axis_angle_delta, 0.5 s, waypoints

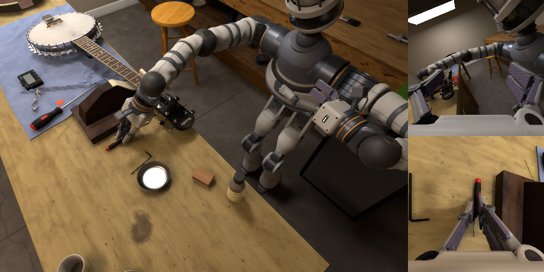R 693 -175 25, 52 -21 -83, 10 -95 30, 9. L 307 150 248, -20 -98 -7, -91 21 -35, 120. Camera 780 349 670, -37 -45 -81, -77 63 0

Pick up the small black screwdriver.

right position: -1.4 0.3 0.0; rotation: 0.07 1.00 -0.05 3.9; gripper: 0.0
left position: 0.0 0.0 0.0
